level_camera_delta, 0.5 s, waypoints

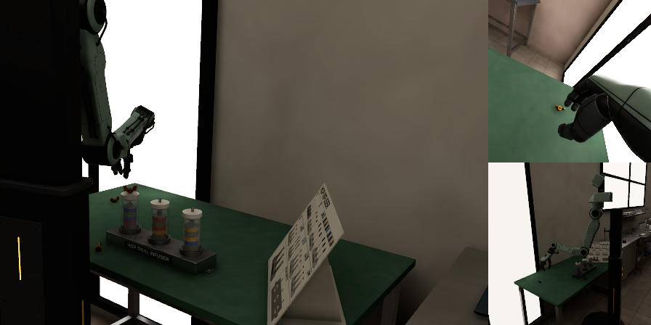R -442 512 1940, 0 100 0, -63 0 77, 42, tips 20 26 149, 31 86 150, 8 87 150, -13 48 79. Base. Camera 660, 1 23 97, 100 -5 0

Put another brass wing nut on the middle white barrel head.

R452594573500485500499t500499500m500500500r500500499
